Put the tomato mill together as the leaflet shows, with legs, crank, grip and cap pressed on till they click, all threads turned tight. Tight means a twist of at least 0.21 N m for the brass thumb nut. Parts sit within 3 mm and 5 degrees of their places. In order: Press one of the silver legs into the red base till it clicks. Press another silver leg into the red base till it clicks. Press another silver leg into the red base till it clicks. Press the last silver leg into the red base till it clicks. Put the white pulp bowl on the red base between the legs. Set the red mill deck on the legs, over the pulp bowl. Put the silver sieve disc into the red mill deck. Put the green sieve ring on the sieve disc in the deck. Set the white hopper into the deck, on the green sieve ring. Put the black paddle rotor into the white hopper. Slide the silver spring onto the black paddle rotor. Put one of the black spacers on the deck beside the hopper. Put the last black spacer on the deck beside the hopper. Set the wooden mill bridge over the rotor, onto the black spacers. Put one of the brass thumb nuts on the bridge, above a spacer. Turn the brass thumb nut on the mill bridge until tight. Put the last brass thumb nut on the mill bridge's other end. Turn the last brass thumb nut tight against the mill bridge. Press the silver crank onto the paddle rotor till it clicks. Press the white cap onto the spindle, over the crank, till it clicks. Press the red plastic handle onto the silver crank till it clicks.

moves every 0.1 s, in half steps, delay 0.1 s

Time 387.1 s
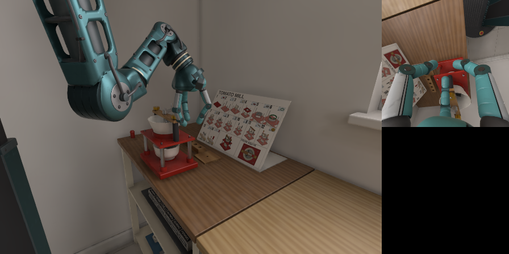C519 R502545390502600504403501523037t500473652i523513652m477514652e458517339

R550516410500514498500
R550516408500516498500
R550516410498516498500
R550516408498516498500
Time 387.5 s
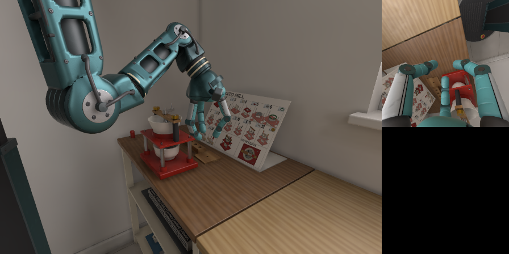C519 R511548373503600504405501532037t500473652i523513652m477514652e456518331

R550516408500516498500
R550516410500514498500
R547514417498514498500
R540512428498512498500
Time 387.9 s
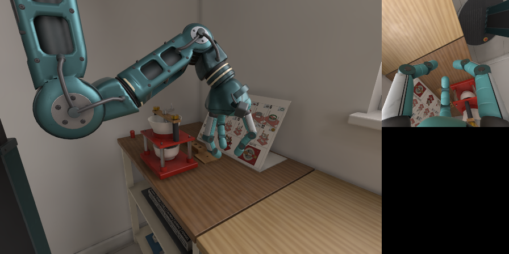C519 R523552352504600503410502544037t500473652i523513652m476514652e452518327

R529510447498508498500
R518506467500506498500
R510502484
hold
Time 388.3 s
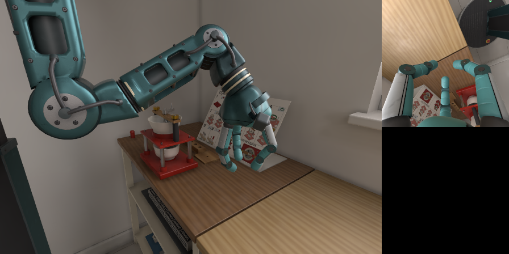C519 R527553344504600503412502548037t500473652i523513652m476514652e452518327

hold
hold
hold
hold
B499500504
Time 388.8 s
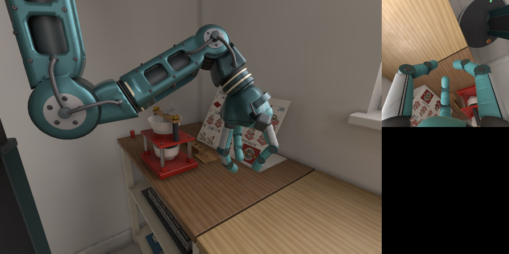C519 R528553344505600503412503548037t500473652i523513652m476514652e452518327

B497500512
B494500521
B491500530
B488500538
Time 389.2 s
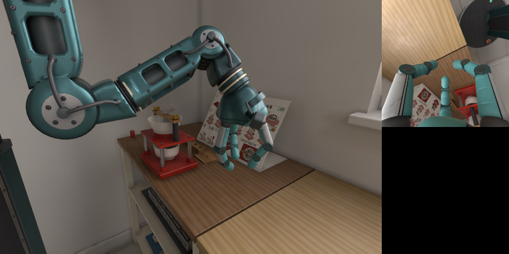C519 R524553348504600503410503543037t500473652i523513652m476514652e449518327

R496500501 B486499545
B485499552
B483499559
R500500502 B481499564
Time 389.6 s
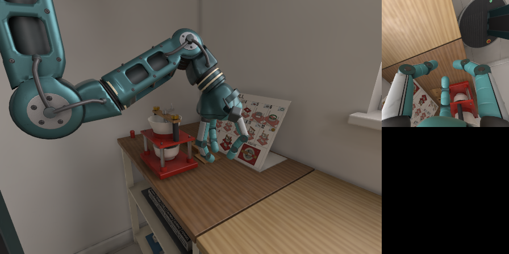C519 R513553359504600504404503529037t500473652i523513652m476514652e442518327

B479499569
B477498575
B477498578
B476498581
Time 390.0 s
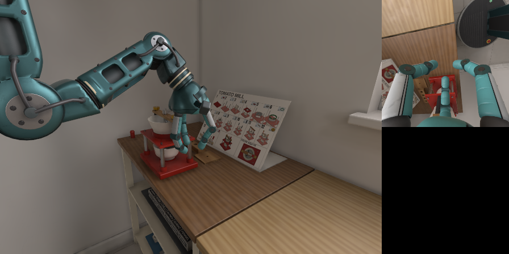C519 R497553371503600504401503510037t500473652i523513652m476514652e435518326

B475498581
B475498584
B475498584
B475498584
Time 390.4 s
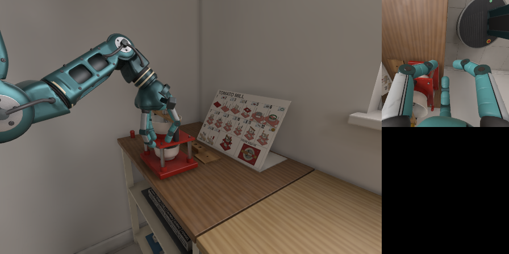C519 R470553381502600505402503483037t500473652i523513652m476514652e422518320

B475498581
B476498580
B477498575
B479498571
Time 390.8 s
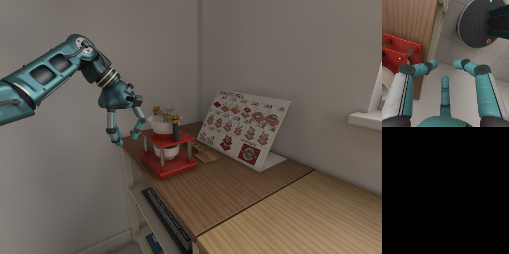C519 R448553383501600505407503463037t500473652i523513652m476514652e415518315

B480498567
B482498561
B483499555
R502500500 B486499547
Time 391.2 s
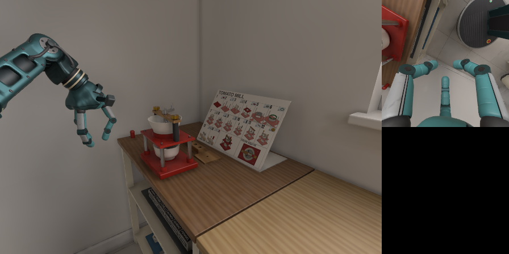C519 R426553381500600505417503444037t500473652i523513652m476514652e407518306

B488499541
B490499534
B492499525
B495499516
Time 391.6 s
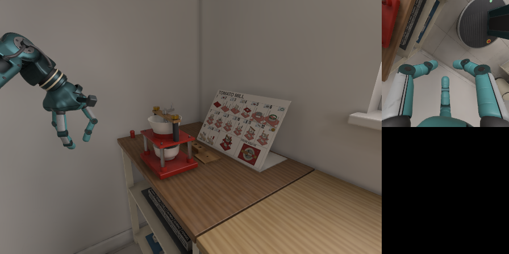C519 R416553379499600505424503436037t500473652i523513652m476514652e405518302

R502500500 B498499508
B504499506
B512499511
B523500522
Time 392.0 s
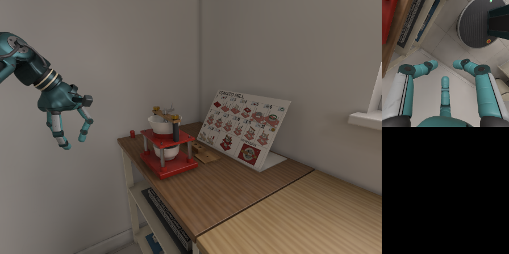C519 R415553379499600506424503435037t500473652i523513652m476514652e405518302

R499502508 B534500534
B544501543
B552502549
B559503556
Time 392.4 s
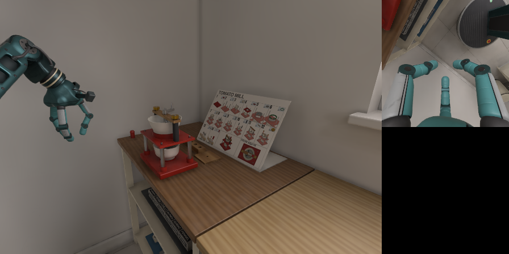C519 R407553395498600505430503428037t500473652i523513652m476514652e404518315

B564504560
B566504561
B569505562
B568505560
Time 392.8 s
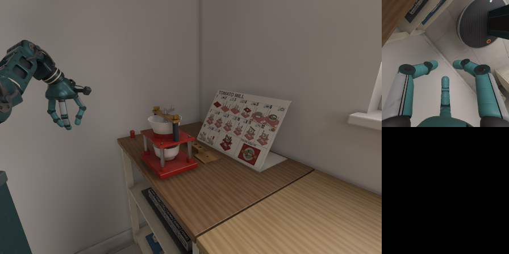C519 R389553422498600505443503418037t500473652i523513652m476514652e398518341

R498500498 B566505558
R498500498 B562504552
B557504547
B549503540
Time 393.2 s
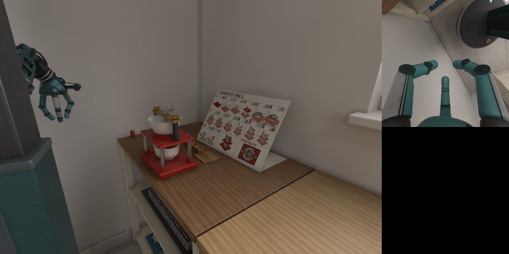C519 R365553445497600504458503409037t500473652i523513652m476514652e388518368

B539503532
B530502523
B520502514
R505498495500500500500
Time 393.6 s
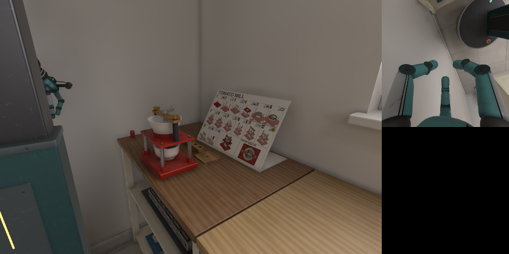C519 R349553457497600504467503406037t500473652i523513652m476514652e378518385

R504498497 B502502495
B502502487
B504501478
R500500502 B506501466
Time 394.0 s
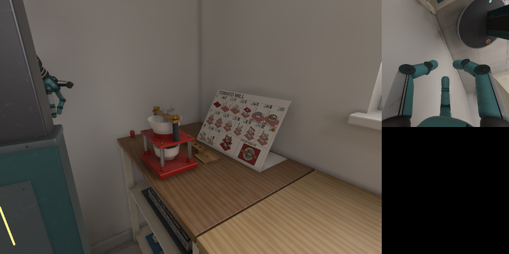C519 R351553458497600504465503406037t500473652i523513652m476514652e378518386

B508501456
R501502504 B511501447
B512501438
B513501430
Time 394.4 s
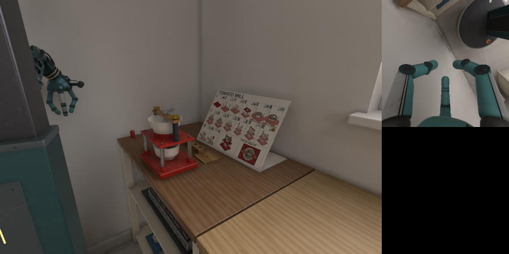C519 R364553467498600504451502413037t500473652i523513652m476514652e379518391

B514500423
R502500500 B515500418
B516500413
B516500411
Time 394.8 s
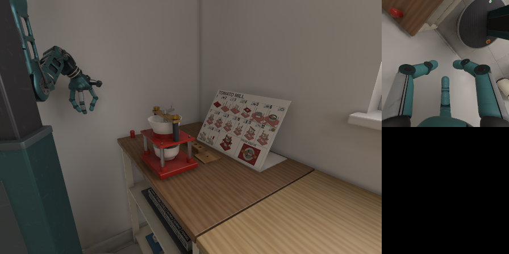C519 R381553474498600505436502424037t500473652i523513652m476514652e382518396

B517500409
B517500410
B516500412
B515500415
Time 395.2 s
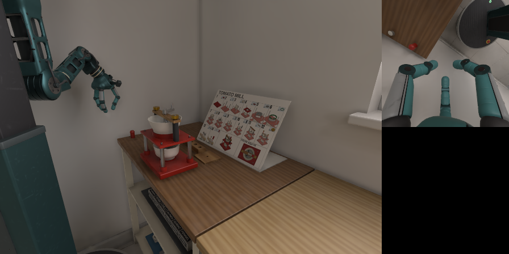C519 R407553479500600505417502444037t500473652i523513652m476514652e387518404

B515500420
B514500426
B512500434
B511500443
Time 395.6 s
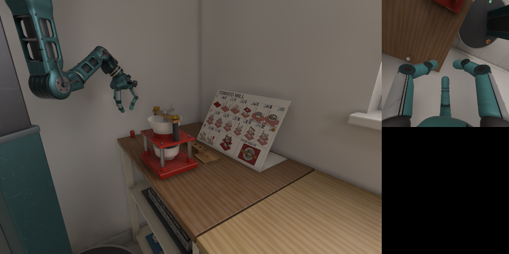C519 R427553477501600505408502461037t500473652i523513652m476514652e392518408

B509500453
B507500462
R498500500 B505501474
B504501487
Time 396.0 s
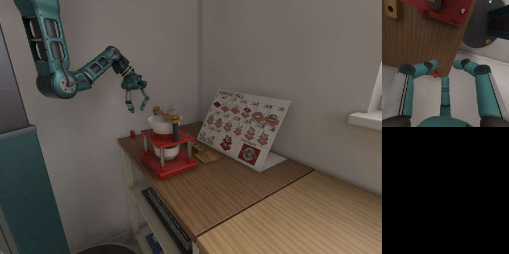C519 R437553475501600505404502471037t500473652i523513652m476514652e395518409

hold
R498498500
hold
hold
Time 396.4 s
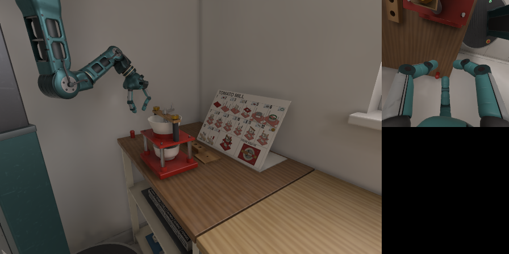C519 R438553475501600505404502473037t500473652i523513652m476514652e396518410

R500500500
hold
hold
R500504500 B500500500
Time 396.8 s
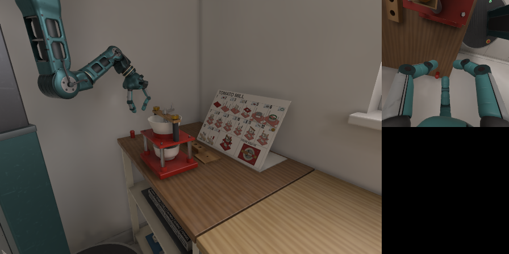C519 R438553475501600505404502473037t500473652i523513652m476514652e396518410

R500518500e500518500
R500534500e500536500
R500542498e500546500
R500538500e500542500
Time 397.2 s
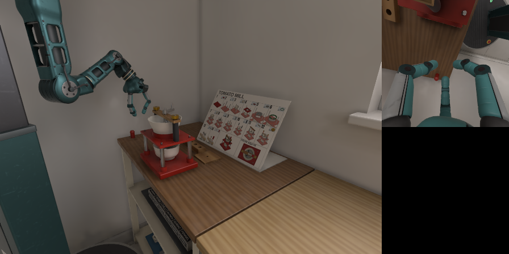C519 R438559475501600505404502473037t500473652i523513652m476514652e396524410

R500528500e500530500
hold
hold
hold
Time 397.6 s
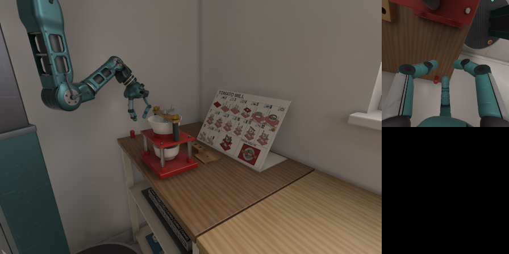C519 R438563475501600505404502473037t500473652i523513652m476514652e396527410

hold
R499506510500496500500
R501512524500490500500
R500520544502482500500
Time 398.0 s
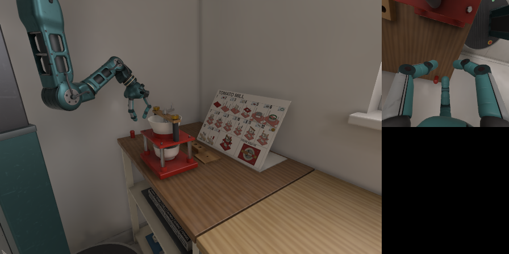C519 R438564476501600505404502471037t500473652i523513652m476514652e396527410

R501530563502476500500
R501538577502470500500
R500542587502464500500
R500544589504464499500
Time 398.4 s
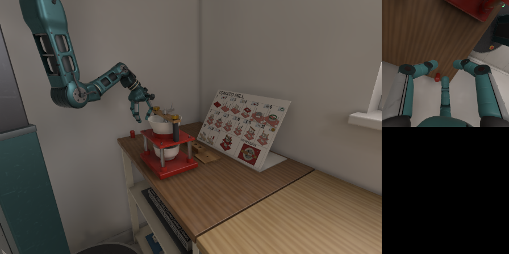C519 R438572493500600506414503450037t500473652i523513652m476514652e400527420

R501544591504464499500
R500542589504464499500
R500542589504464499500
R501544591506464499500
